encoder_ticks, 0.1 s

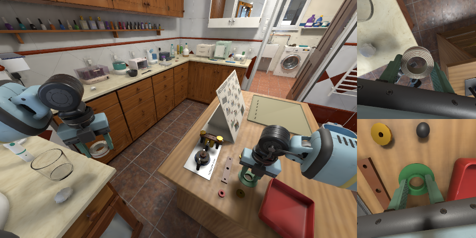R joints 111 47 -93 106 -98 83 -100, 495 -230 17, 0 0 -100, -35 -93 0, 35. L joints 113 66 -70 120 95 -103 -86, 430 317 161, 0 -1 -100, 63 -77 0, 56. Torso joints 373. Base. Head 9 37. Camera 212 13 488, 79 12 -60, 15 -99 0
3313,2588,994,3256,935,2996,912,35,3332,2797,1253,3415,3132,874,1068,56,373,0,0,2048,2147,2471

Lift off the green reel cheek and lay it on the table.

3310,2587,992,3255,932,2992,912,25,3333,2796,1253,3414,3132,874,1068,48,373,0,0,2048,2147,2471
